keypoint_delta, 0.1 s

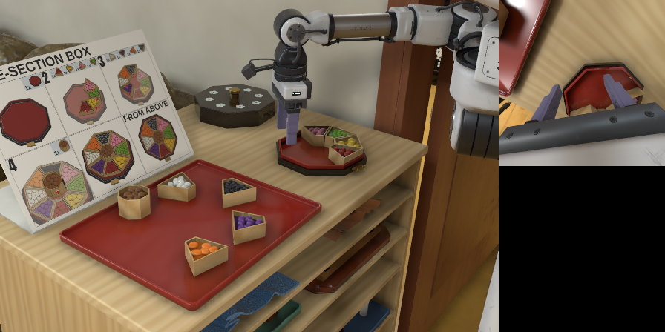R 88 545 1225, -1 100 1, -20 -1 98, 72. Base. Camera 630, 1 46 89, 100 -1 0

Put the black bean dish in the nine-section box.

R459501443509500503489500498 B500500500
